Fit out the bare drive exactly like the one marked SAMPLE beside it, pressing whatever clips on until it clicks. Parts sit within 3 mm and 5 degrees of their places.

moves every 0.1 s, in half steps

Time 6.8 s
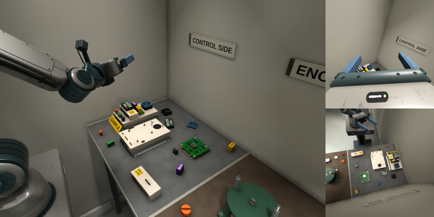C532 R458558422525507597592467478110e379504331

R500500500500500500460
R501500502494496493460
R499500504486488485477
R503500510477484477500
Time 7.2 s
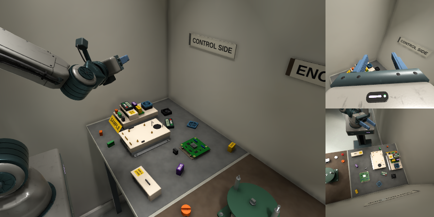C532 R458558422521511597590460485069e379504331

R506502515475482476500
R508502521475482476500
R511504526475482476500
R513504532477482475500
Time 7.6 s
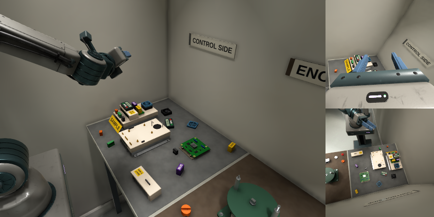C532 R459558427512526596582443505069e382503333

R516506537477482475500
R519508542475482476500
R522510546475482476500
R523512550475482476500
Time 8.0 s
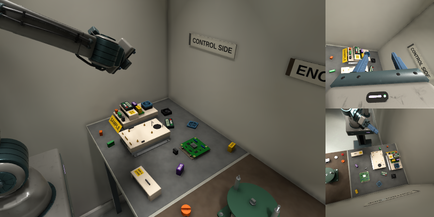C532 R463560436506540591569433525069e390503338

R524514554477482475500
R527516555477482475500
R528518559475482476500
R530520560475482476500
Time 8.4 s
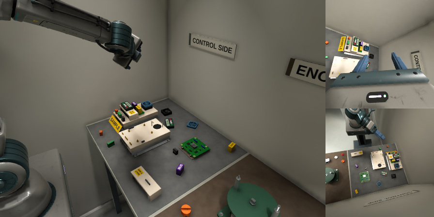C532 R469564447503555584553428545069e400503345

R531522562477482475500
R531526564477482475500
R534530566477482475500
R534534566474482474500
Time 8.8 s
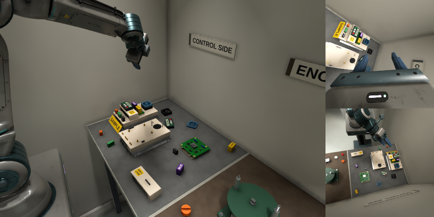C532 R476569461503567574533429563069e412506355

R534538566474482474500
R532540566477482475500
R534544566477482475500
R534548566477482475500
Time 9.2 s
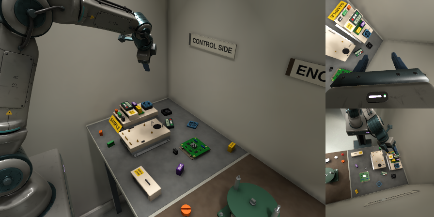C532 R482578474508578562512438577069e422512369

R534552566477482475500
R533556564477484475500
R533560562476484473500
R530566560476482473500
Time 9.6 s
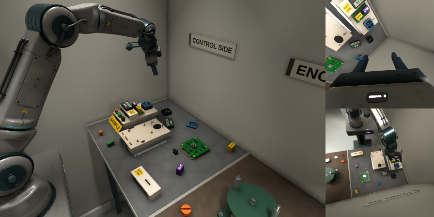C532 R489589487516585550492451587069e428522386

R529570556475482476500
R528576552475482476500
R528580551477482475500
R525586547477482475500
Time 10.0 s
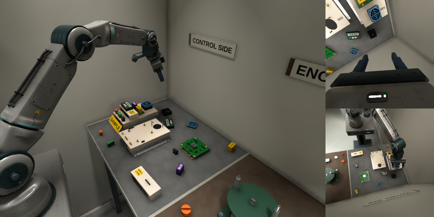C532 R494605498525590537474470592069e431537402

R524592543477482475500
R522598538476482473500
R521602532476482473500
R515606527480484478500
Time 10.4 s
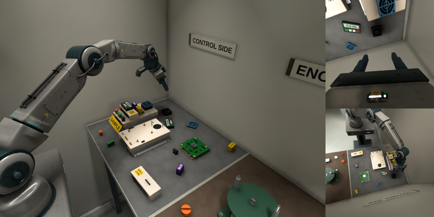C532 R498625505537589525459491591069e431555415

R514608521483488482500
R512606515491492488500
R507604511497496495500
R504592507
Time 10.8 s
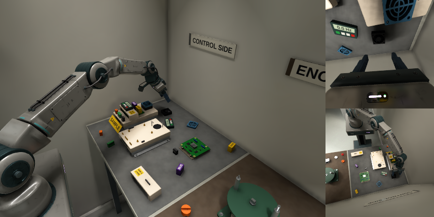C532 R500647508542588522454500589069e432571422

R501574504
R501546502
R500520500
hold
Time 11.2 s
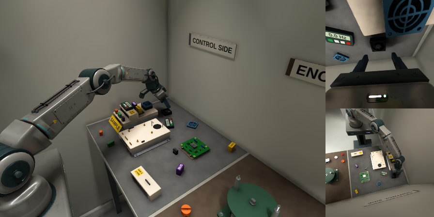C532 R500655509542588522454500589069e432578424

hold
R499502498
R501512496500502500500
R503526495
R503538497
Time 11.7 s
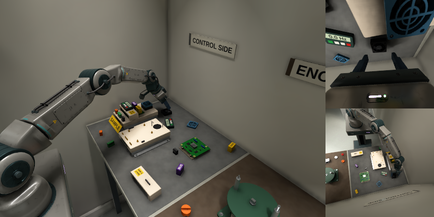C532 R501657508542588522455500589069e432579424

R504544499
R504540501
R504534501
R504524501
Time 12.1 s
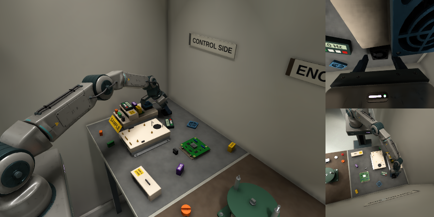C532 R501665509542588521455500589069e434585424

R502516501
R501506502
hold
R499500498
